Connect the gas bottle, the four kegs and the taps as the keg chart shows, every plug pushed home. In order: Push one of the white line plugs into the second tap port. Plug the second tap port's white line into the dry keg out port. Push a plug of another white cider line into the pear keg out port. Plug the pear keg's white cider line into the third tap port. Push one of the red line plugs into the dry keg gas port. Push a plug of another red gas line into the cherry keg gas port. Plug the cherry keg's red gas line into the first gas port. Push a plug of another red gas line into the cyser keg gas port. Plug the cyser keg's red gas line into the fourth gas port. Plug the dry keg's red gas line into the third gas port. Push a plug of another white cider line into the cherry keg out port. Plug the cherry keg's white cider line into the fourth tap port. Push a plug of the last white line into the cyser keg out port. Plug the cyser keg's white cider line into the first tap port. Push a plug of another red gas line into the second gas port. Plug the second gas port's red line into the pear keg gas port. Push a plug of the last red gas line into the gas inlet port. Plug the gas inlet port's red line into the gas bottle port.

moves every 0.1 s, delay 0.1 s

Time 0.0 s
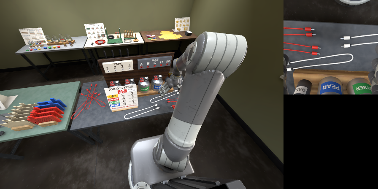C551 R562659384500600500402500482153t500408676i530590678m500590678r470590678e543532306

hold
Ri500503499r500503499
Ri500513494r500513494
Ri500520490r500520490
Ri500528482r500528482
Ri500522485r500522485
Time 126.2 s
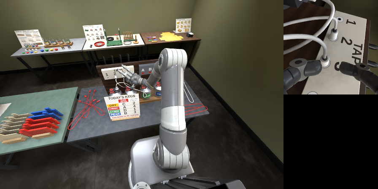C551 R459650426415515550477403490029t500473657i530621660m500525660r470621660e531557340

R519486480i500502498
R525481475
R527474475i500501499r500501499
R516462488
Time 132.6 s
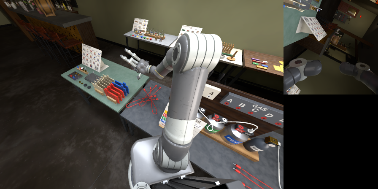C551 R479618425425517563459412475029t500473658i530625657m500525660r470624657e534535313

R522539523508520483500
R523541523504521480500
R523540520500520478500
R523540518497519476500
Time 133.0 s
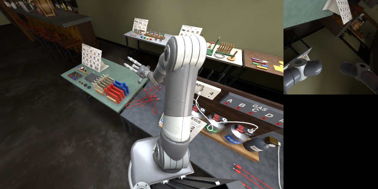C551 R489636436452529583431430485029t500473658i530625657m500525660r470624657e527538318

R522538514493517474500
R520535511489514474500
R518532508485511475500
R517532506483508476500
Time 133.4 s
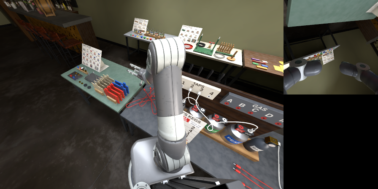C551 R498651441481551584410456506029t500473658i530625657m500525660r470624657e517540319

R516532505482503478500
R515533505480500479500
R516537505478497480500
R513542504477493482500
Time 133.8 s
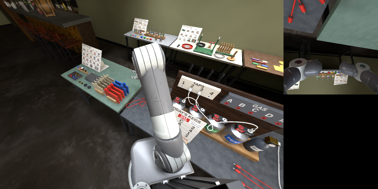C551 R507669443505578563401495514029t500473658i530625657m500525660r470624657e504549326

R512547505477488486500
R510550506478485491500
R507552507480483496500
R503554507482481500500
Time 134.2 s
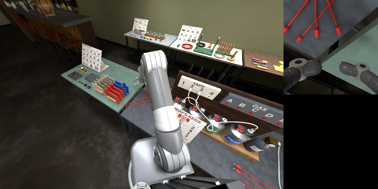C551 R511691445508593536401512490029t500473658i530625657m500525660r470624657e516564344

R502550507485480503500
R501544506488481506500
R500534505492486506500
R499524504496492504500
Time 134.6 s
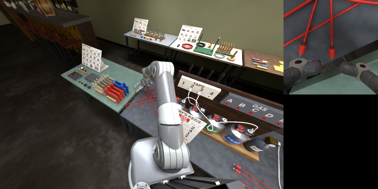C551 R511711447495598518407502462029t500473658i530625657m500525660r470624657e530585356

R498512502499496502500
R500504500500499501500
hold
R500500500
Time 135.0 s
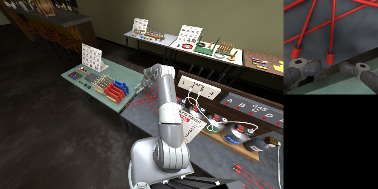C551 R511714448493598516409500459029t500473658i530625657m500525660r470624657e532589358

hold
hold
R499506502499500499500
R498512504497501499500
R497515504497501499500
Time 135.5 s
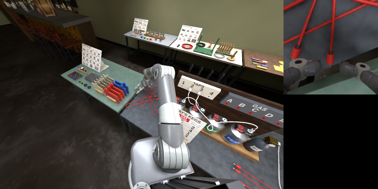C551 R510715448493599516409500459029t500473658i530625657m500525660r470624657e531590358

R498514504498500499500
R498514504498500499500
R498515504r500498502
R497517504r500498502
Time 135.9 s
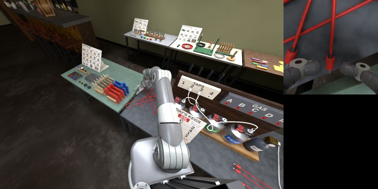C551 R510720450494599511408499460029t500473658i530625657m500525660r470628654e529599361

R497517502r500497503
R497517501r500495505
R497516500t500504500m500496500r500491509
R496515499t500505500m500495500r500492509
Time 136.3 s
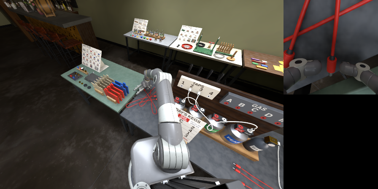C551 R509724452488599511409494459029t500473658i530625657m500525660r470633648e532604362

Rm500495500
Rt500504500m500495500
Rm500495500
Rt500503500m500495500
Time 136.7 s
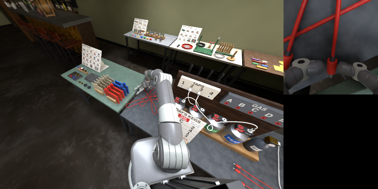C551 R509725452487599511409493459019t500477658i530625657m500520660r470635646e532605362

Rt500503500m500495500
Rt500504500m500495500
Rt500504500m500495500
Rt500500499m500499499
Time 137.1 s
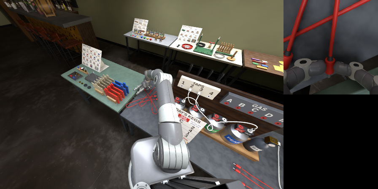C551 R509725452487599511409493459011t500480658i530625657m500514660r470635646e532605362

Rt500505497i500496503m500491495
Rt500510494i500493506m500483489
Rt500514491i500493506m500477485
Ri500492506
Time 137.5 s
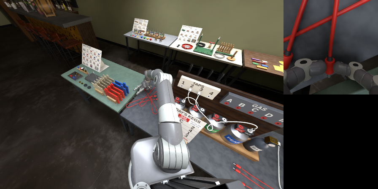C551 R509725452487599511409493459010t500480658i530621659m500514660r470635646e532605362

Rt500516491i500492506m500476485
Ri500492506
Ri500492505
Rt500516490i500492505
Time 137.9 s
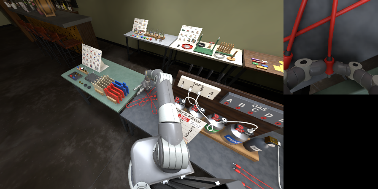C551 R509725452487599511409493459010t500481659i530611667m500513660r470635646e532605362

R497512498i500492505
Ri500492505
R497511498i500492504
R497509498
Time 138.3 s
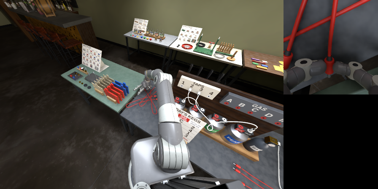C551 R509725452487599511409493459010t500481659i530602673m500513660r470635646e532605362

R497505498i500495502
R497499498i500495502
R497492499i500496502r500490510
R498485500r500490510
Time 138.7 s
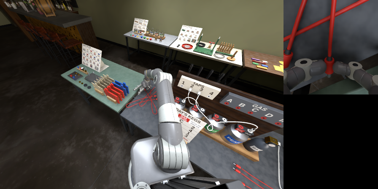C551 R509723451489599511409494459010t500481659i530597675m500513660r470632650e532603362

R500479500r500489510
R500479499t500514491m500478486r500489509
R501482500t500511493i500497501m500483490r500491507
R501490500t500508495m500488493r500492506
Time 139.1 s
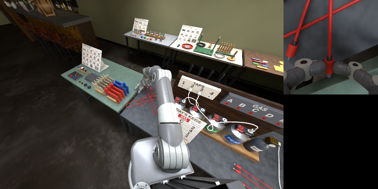C551 R509714451494599511408499460010t500480659i530595676m500513660r470617663e529595360

R499497500i500498501r500492505
R499500500i500501500r500492505
Rr500492505
Rr500492505
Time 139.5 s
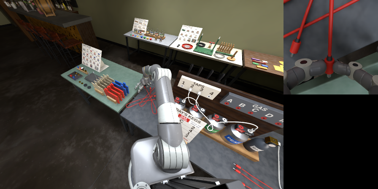C551 R509713451495599511408500460010t500480659i530593677m500513660r470608669e528594359

Rr500492504
R500507500
R500518500
R501525500r500496502
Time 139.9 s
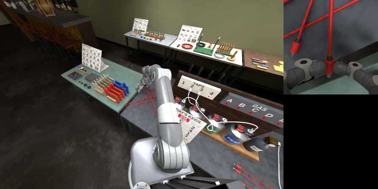C551 R509715451495599511408500460010t500480659i530594677m500513660r470599674e529597360

R500527499500501499500t500509495i500501500m500487493r500494503
R498530498t500510494m500485491
R496530497t500512493m500483490r500491505
R494528496499500492500t500506497m500491495r500495503
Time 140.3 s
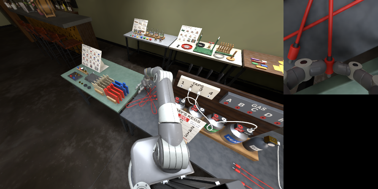C551 R510719453488598512408493461010t500480659i530595677m500513661r470609668e533601362

Rt500499500i500499500m500499500r500497502
R492523494t500498500m500502500
Rt500497500m500503500r500497502
Rt500496500m500505500r500497503
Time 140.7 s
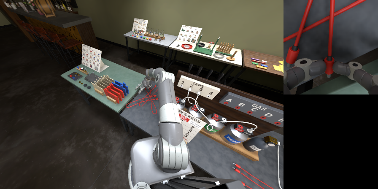C551 R510721453485598512408490461011t500480659i530594677m500514661r470615664e534603362

Rt500493500i500509496m500509500r500498502
R494518495t500494499i500519490m500509499r500501500
Rt500496499i500520489r500500501
Rt500499499i500516490m500503500r500498503
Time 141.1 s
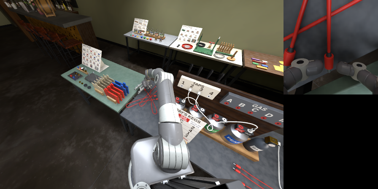C551 R510722453486598511408492462026t500474658i530606671m500523660r470624657e533603362

Ri500510492r500497503
R497510496i500506495r500496504
Ri500505496r500496504
R498507496i500504496r500495505
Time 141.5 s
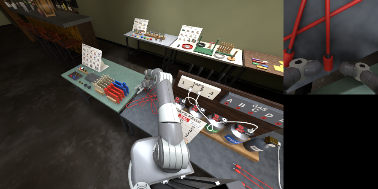C551 R509723452488599511408493462028t500473658i530616664m500525660r470629652e532603362

R497500494i500505496r500494506
R498493493i500506495r500493506
R501485492r500494506
R503482492r500495504
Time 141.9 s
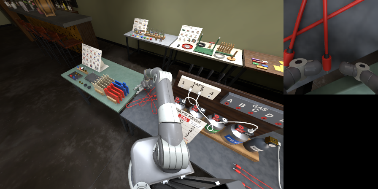C551 R510720450492599511408496462028t500473658i530623659m500525660r470625657e531597360

R503483494
R503489496r500503497
R502495498r500503498
R500499499r500507494
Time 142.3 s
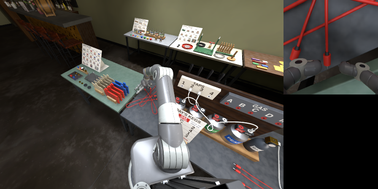C551 R511714448495599512408500461028t500473658i530625657m500525660r470618663e530592359

Rr500505496
Rr500503497
R500504501
R500510504500499500500r500502498
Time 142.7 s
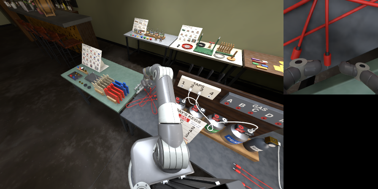C551 R511714448495599511408500461028t500473658i530625657m500525660r470622659e530592359

R500514505500497500500r500504496
R500514505500497500500
R501514506500498500500
R500516506r500502498
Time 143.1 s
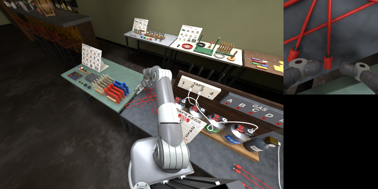C551 R511719449495599511409500458028t500473658i530625657m500525660r470623658e530597360

R499518505r500498502
R497519503r500497503
R496519502501501496500r500495504
R496518501r500493506
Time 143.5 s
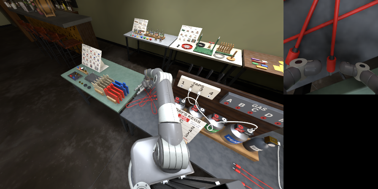C551 R511723452489599510411495455028t500473658i530625657m500525660r470632650e533605362

R496516500t500505500m500495500
R496515499r500492508
Rm500495500
Rt500503500m500495500
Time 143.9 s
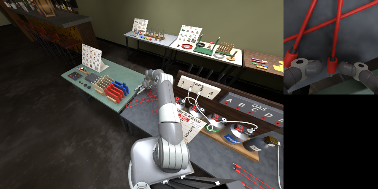C551 R511724453486599510411492455022t500476658i530625657m500521660r470633649e534606362

Rt500503500m500495500
Rt500503500m500495500
Rt500504500m500495500
Rt500504500m500495500
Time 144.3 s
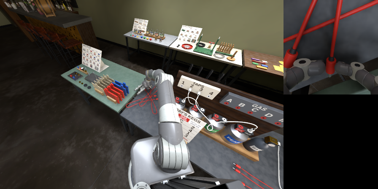C551 R511724453486598510411492455013t500480658i530625657m500515660r470633649e534606362

Rt500504500m500495500
Rt500502498i500499500m500495497r500492509
Rt500507495i500496503m500486491r500489511
Rt500512491i500493506m500479485
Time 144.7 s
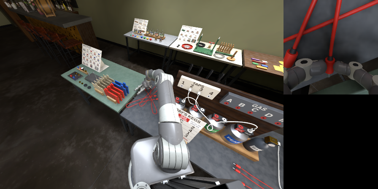C551 R511724453486598511411492455010t500481659i530624657m500514662r470633649e534606362

Rt500514491i500492506m500477484r500491509
Rt500515491i500492506m500476484
Ri500492506
Ri500492505
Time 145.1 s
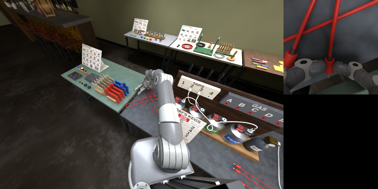C551 R511725453487599511411493455010t500481658i530615664m500514660r470634647e534606362

Ri500492505
Ri500492505
Ri500492505
Ri500492505
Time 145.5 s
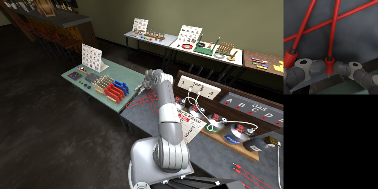C551 R511725453487599511411493455010t500481659i530606671m500514660r470634647e534606362

R496511498i500491504
R496508498
R496503498
R497496499
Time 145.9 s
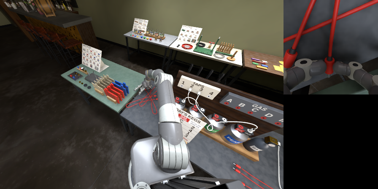C551 R511724453487599510411493455010t500481659i530598675m500513660r470633648e534606362

R497489500i500498501r500491509
R498482500
R500478500m500476485r500493507
R500479500t500513492i500498501m500481488r500493506
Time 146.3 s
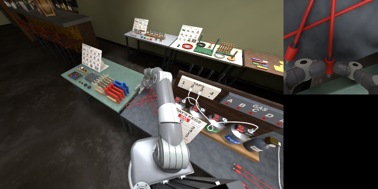C551 R510719452492599511410498456010t500480659i530595676m500513660r470626656e531600361

R501486500t500509495i500496502m500486492r500493506
R501494500t500508496i500498501m500488494r500492506
Rr500492506
R499500500i500502499r500492506
